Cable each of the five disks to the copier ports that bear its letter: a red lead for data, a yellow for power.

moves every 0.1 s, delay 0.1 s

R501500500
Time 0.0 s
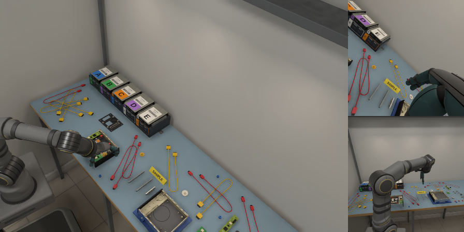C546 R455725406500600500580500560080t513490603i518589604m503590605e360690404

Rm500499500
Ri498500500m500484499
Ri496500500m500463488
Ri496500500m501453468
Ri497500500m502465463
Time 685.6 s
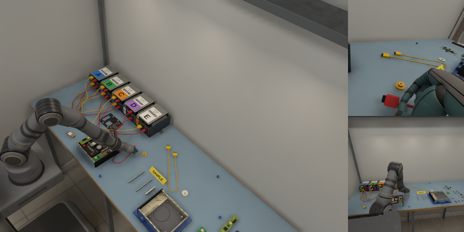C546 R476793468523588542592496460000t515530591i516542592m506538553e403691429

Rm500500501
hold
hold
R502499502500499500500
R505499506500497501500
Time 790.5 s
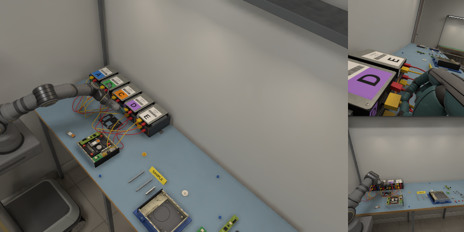C546 R458780525555580524560482422000t513532589i517542592m505538553e382711474

hold
R504500503500499500500
hold
hold
hold
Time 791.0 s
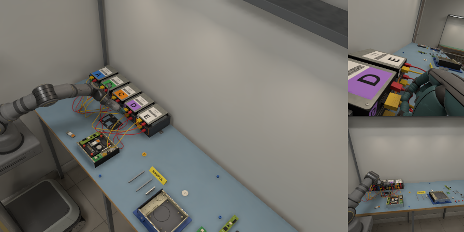C546 R458780525555580524560482422000t513532589i517542592m505538553e382711473

R504501503502500501500
R503501504504500501500
R503501504507500502500
R502501504510499502500
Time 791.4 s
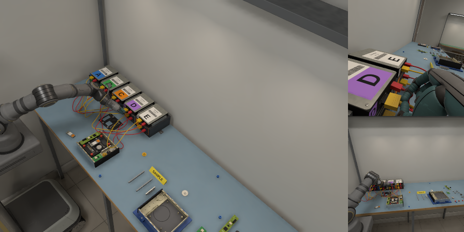C546 R458780525555580526560484422000t513532589i517542592m505538553e382711473

R502500504511499501500
R502500505510499501500
R502499505508499500500
hold
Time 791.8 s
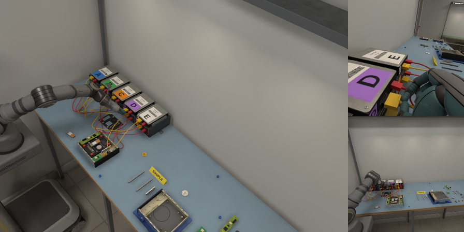C546 R457780526553577534561493421000t513532589i517543592m505538553e382709470

R503499504
hold
R503500504501500500500
hold
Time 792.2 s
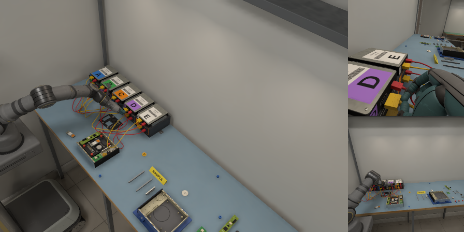C546 R457780526553576537561495421000t513532589i517543592m505538553e382709469

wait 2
R502500504
R501500504
R500500504
hold
R500500504
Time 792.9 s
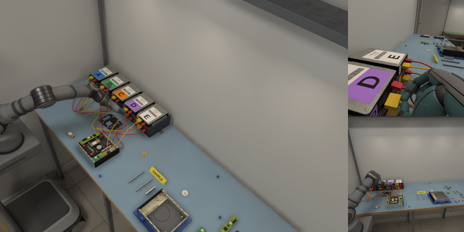C546 R457780526554576537561496421000t513532589i517543592m505538553e382709469

hold
hold
hold
hold
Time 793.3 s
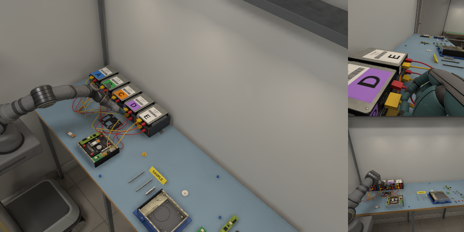C546 R457780526554576537561496421000t513532589i517543592m505538553e382708469

hold
hold
hold
hold
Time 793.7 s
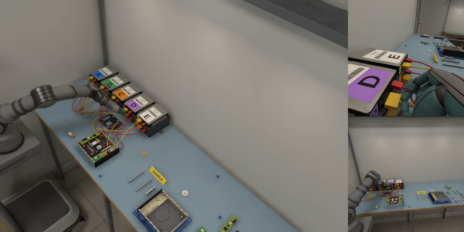C546 R457780526554576537561496421000t513532589i517543592m505538553e382708469

hold
hold
R500500503501499500500
R500500503502499500500
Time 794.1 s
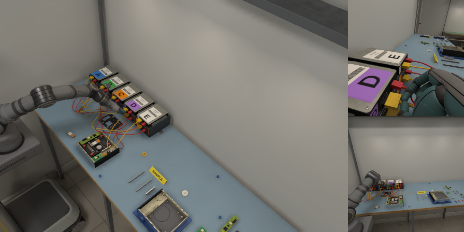C546 R457780526554576537561496421000t513532589i517542592m505538553e382708469

R499500503503499500500
R499500502503500500500
hold
R500499502502500500500
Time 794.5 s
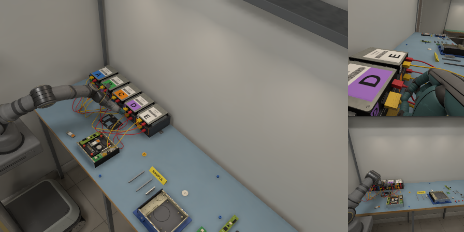C546 R457780526553575539561498421000t513532589i517542592m505538553e381708468

Rt502506497i501492494
Rt502504499i500494496
Rt502503499m500499501
hold
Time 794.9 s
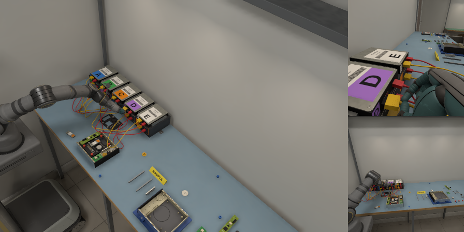C546 R457780527553574540561499421000t512532590i516542592m505538553e381708468

R500500500
R501500500499500499500m500500501
R502500499
R503500497499500498500
R504500496498500498500
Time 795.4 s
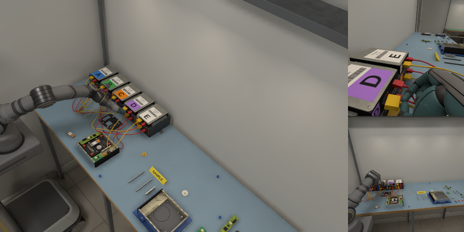C546 R457780527554574540561498421000t512532590i516542592m505537554e381708468

R504500496
R504500497
R503499497499500499500
hold
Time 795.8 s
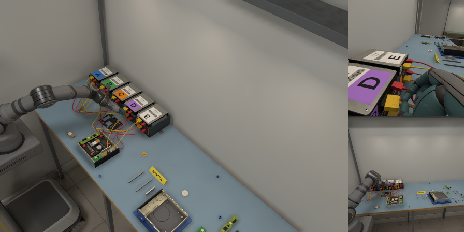C546 R458780526555574539561496421000t512531590i516542592m505537554e382708468

R501499499
Rt503504499
Rt503503499
hold
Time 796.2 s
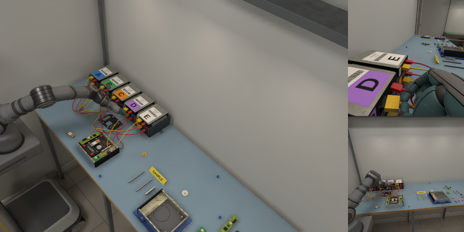C546 R458780525555574538561495421000t512531590i516542592m505537554e382708468

hold
R500500501500502500500
R500500501500505500500
R500500502500509500500t503504499
R501500502500513500500t503505498i502493495
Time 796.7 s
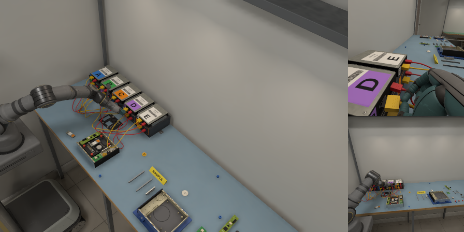C546 R458780525556574537559495420000t512531590i516542592m505537554e382708469

R500499503500515501500t503506498m500500499
R499499504499516501500t503507497i502492494
R499499506499515502500i502491494
R500500506499512502500t503508497
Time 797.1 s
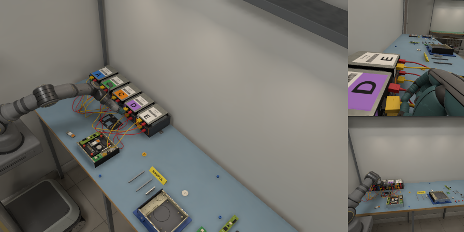C546 R458780525561574528547495412000t512532590i516542592m505537553e382711473

R500500507499507502500
R501500507499503502500
R502500506499500501500
R503500506499498501500
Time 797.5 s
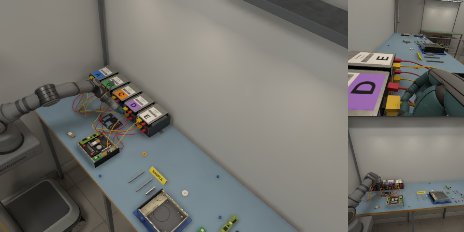C546 R457780526561576523540495408000t512532590i516543592m505537553e382714477

Ri502490493
R503500505500498500500
hold
hold
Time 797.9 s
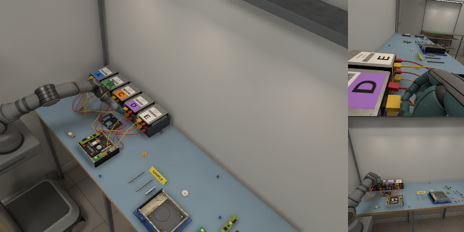C546 R457779526560576523541495409000t512533590i516543592m505537553e382714477

hold
hold
hold
hold
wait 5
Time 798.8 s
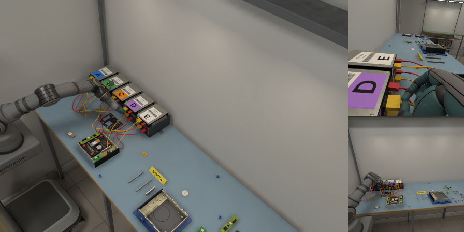C546 R457779526561576523542495409000t512533589i516543592m505537553e382713477

hold
hold
hold
hold
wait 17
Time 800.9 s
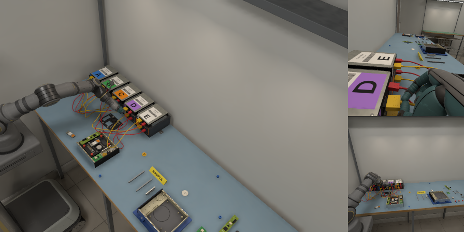C546 R457779527561576523542495409000t512533589i516543592m505537553e382713477

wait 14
R503501505
R504501506t504510495i503487491
R504502508t504511494i503485489
R505502510
R506502511
Rt504511494
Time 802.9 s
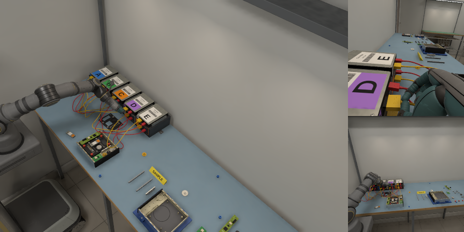C546 R457779527561576523541495409000t512533589i516543592m505537553e382714477

R506501511
hold
hold
R505502509
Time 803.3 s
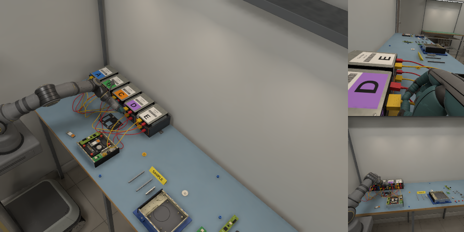C546 R457779527561576523541495409000t513534589i516544592m505537553e382714478

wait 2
R502501506
R501501504i503485490
R500501503t503506496i502490493m500500502
R499501503t502499500i500500498m500500505
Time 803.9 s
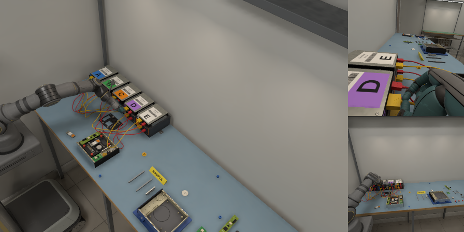C546 R458780528561576523541495409000t513534589i516544592m505537553e382715478

Rt502493501i499508499m500501506
R499500502t502492502i498509500m500500503
R498496500t502491503i499508501m500500502e501499496
R496490498t503491503m500500502
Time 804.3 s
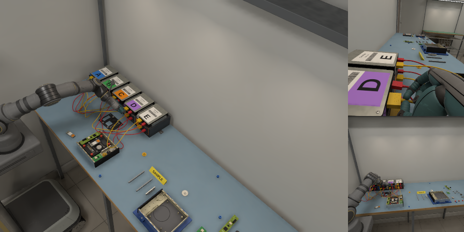C546 R457780528560576524542495409000t513532588i515550591m505538559e382714478

R493479493i500501500
R489469489t503493502i500501500m500499503
R486462486t500498500
R486461485t499501500m500500501
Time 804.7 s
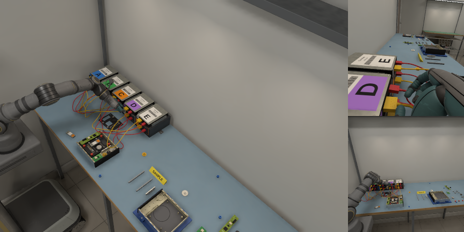C546 R456775527560576524542495409010t516523591i515554592m505537561e381711475

R488468488m500500501
R492476490
R495486495
hold
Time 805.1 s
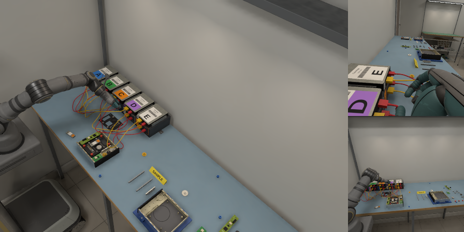C546 R452765523561576524542495409010t515523591i515555592m505537562e377702470

hold
hold
hold
R497496499500499500500t499494500i499506500
R492492499501498500500t499491501i499508500
